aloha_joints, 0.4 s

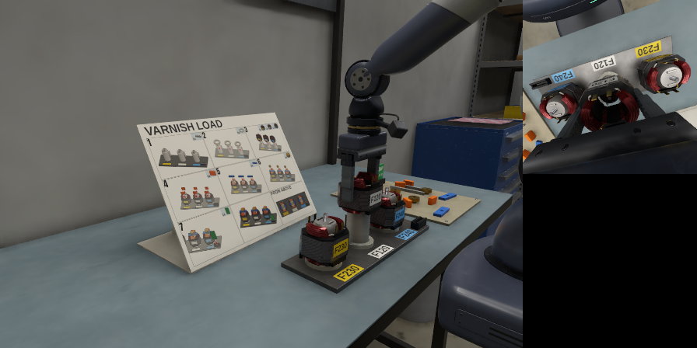R joints -11 15 113 0 52 11, 366 60 118, 0 0 -100, 0 100 0, 82. Torso joints 528. Base. Camera 8 691 331, 70 -67 -25, -70 -72 0
[-0.193, 0.267, 1.975, 0.001, 0.901, 0.190, 0.75, 0.528, 0.000, 0.000, 0.000]

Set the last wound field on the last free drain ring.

[-0.192, 0.345, 2.012, 0.002, 0.786, 0.189, 0.63, 0.529, 0.000, 0.000, 0.000]
